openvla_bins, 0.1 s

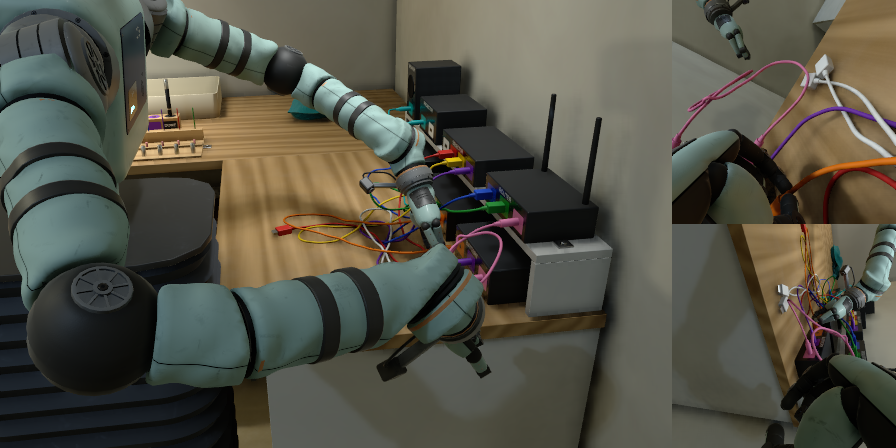R 168 159 730, 55 74 38, -6 -42 90, 8, tips 14 25 91, 15 54 92, 5 37 63. L 167 51 1071, 28 89 36, -21 -31 93, 0, tips 14 -30 90, 16 -43 92, 5 -38 52. Base. Camera 531, -2 -90 -43

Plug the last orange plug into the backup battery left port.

128 128 128 128 128 128 26 128 128 128 128 128 128 128 128 128 129 128 128 128 126 127 0 128 128 128 128 128 128 128 128 128 128 128 128
